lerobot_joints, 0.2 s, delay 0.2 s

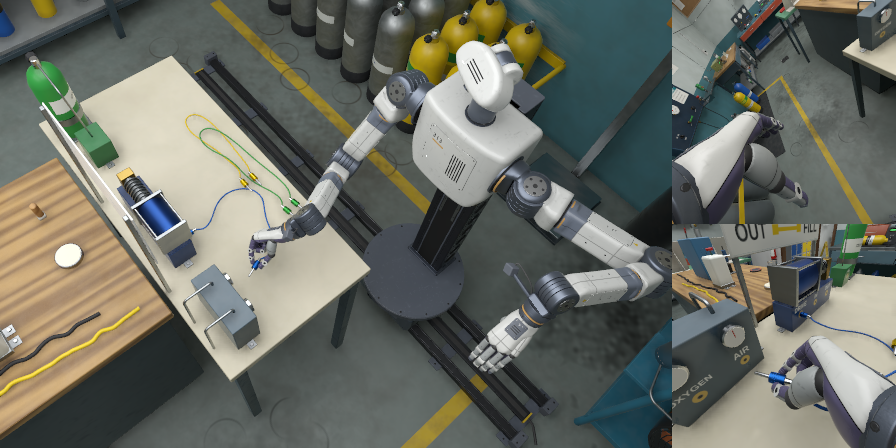R joints 24 12 -26 98 -19 -82 105, 653 -193 86, 59 25 -77, 37 -93 -1, 5, tips 17 33 124, 16 60 125, 7 45 62, -10 43 56, -22 42 51. L joints 81 103 -61 128 87 -72 28, 400 419 318, 0 0 -100, -100 0 0, 96, tips 15 12 123, 21 -106 124, 4 -106 125, -13 -107 122, -28 -104 102. Torso joints 759. Base. Camera 968 386 1567, -35 -31 -88, -75 65 6
{"right_j1.pos": 24.1, "right_j2.pos": 12.2, "right_j3.pos": -25.6, "right_j4.pos": 98.2, "right_j5.pos": -19.1, "right_j6.pos": -81.9, "right_j7.pos": 105.2, "right_grip.pos": 5, "right_thumb_x.pos": 16.9, "right_thumb_y.pos": 32.7, "right_thumb_z.pos": 124.2, "right_index_x.pos": 15.6, "right_index_y.pos": 60.3, "right_index_z.pos": 125.4, "right_middle_x.pos": 6.7, "right_middle_y.pos": 44.8, "right_middle_z.pos": 62.3, "right_ring_x.pos": -9.7, "right_ring_y.pos": 43.2, "right_ring_z.pos": 55.6, "right_little_x.pos": -22.1, "right_little_y.pos": 42.0, "right_little_z.pos": 50.9, "left_j1.pos": 81.5, "left_j2.pos": 102.8, "left_j3.pos": -61.5, "left_j4.pos": 128.2, "left_j5.pos": 87.2, "left_j6.pos": -71.7, "left_j7.pos": 28.3, "left_grip.pos": 100, "left_thumb_x.pos": 15.0, "left_thumb_y.pos": 12.0, "left_thumb_z.pos": 123.1, "left_index_x.pos": 21.1, "left_index_y.pos": -105.7, "left_index_z.pos": 124.2, "left_middle_x.pos": 4.0, "left_middle_y.pos": -106.2, "left_middle_z.pos": 125.3, "left_ring_x.pos": -12.5, "left_ring_y.pos": -106.9, "left_ring_z.pos": 121.5, "left_little_x.pos": -28.1, "left_little_y.pos": -104.4, "left_little_z.pos": 102.2, "t1.pos": 759.2, "forward.pos": 0.0, "left.pos": 0.0, "turn_left.pos": 0.0}

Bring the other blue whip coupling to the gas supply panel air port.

{"right_j1.pos": 29.8, "right_j2.pos": 9.2, "right_j3.pos": -32.7, "right_j4.pos": 90.2, "right_j5.pos": -26.3, "right_j6.pos": -93.1, "right_j7.pos": 120.8, "right_grip.pos": 0, "right_thumb_x.pos": 17.0, "right_thumb_y.pos": 45.7, "right_thumb_z.pos": 120.1, "right_index_x.pos": 17.5, "right_index_y.pos": 48.2, "right_index_z.pos": 121.4, "right_middle_x.pos": 6.7, "right_middle_y.pos": 44.9, "right_middle_z.pos": 62.3, "right_ring_x.pos": -9.8, "right_ring_y.pos": 42.9, "right_ring_z.pos": 55.5, "right_little_x.pos": -21.6, "right_little_y.pos": 41.5, "right_little_z.pos": 50.9, "left_j1.pos": 81.5, "left_j2.pos": 102.9, "left_j3.pos": -61.5, "left_j4.pos": 128.1, "left_j5.pos": 87.3, "left_j6.pos": -71.6, "left_j7.pos": 28.2, "left_grip.pos": 100, "left_thumb_x.pos": 15.0, "left_thumb_y.pos": 12.0, "left_thumb_z.pos": 123.1, "left_index_x.pos": 21.1, "left_index_y.pos": -105.6, "left_index_z.pos": 124.2, "left_middle_x.pos": 4.0, "left_middle_y.pos": -106.2, "left_middle_z.pos": 125.3, "left_ring_x.pos": -12.6, "left_ring_y.pos": -106.9, "left_ring_z.pos": 121.5, "left_little_x.pos": -28.2, "left_little_y.pos": -104.4, "left_little_z.pos": 102.2, "t1.pos": 759.1, "forward.pos": 0.0, "left.pos": 0.0, "turn_left.pos": 0.0}
